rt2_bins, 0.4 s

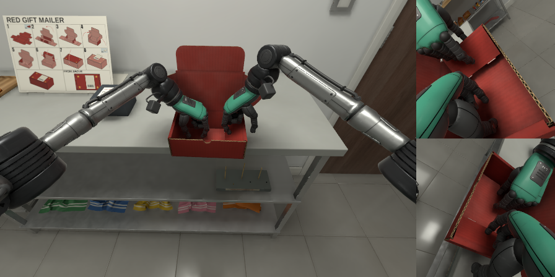R 563 -101 941, -4 -27 -96, 20 94 -28, 35, tips 15 15 124, 16 86 125, 6 43 75, -10 41 66, -21 39 59. L 588 40 898, 1 0 -100, 2 100 0, 17, tips 15 -24 124, 15 -69 125, 6 -43 75, -10 -40 66, -21 -39 60. Base. Head 0 38. Camera 127 0 1323, 72 0 -69, 0 -100 0

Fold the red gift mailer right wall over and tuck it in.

0 130 132 125 112 131 141 175 128 130 128 128 128 128 128 128 128 128 128 128 128 128 128 128 128 128 128 128 128 194 128 128 128 128 127 128 128 128 128 128 128 128 128 128 128 128 128 128 128 128
